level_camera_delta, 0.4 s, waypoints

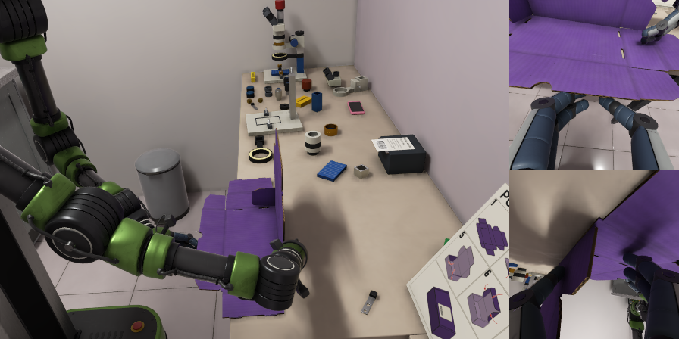R -19 687 687, -32 67 67, -81 18 -56, 84, tips 0 -51 145, 12 49 147, -12 51 147. L -198 732 752, 82 58 3, 4 0 -100, 14, tips 0 15 145, 12 -16 147, -12 -15 147. Base. Camera 1482, -4 53 84, 100 8 0

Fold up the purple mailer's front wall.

R494515502502498496506t500502500i500516499m500500500 L536444497499500520499t500500500i500503500m500500500 B500500500
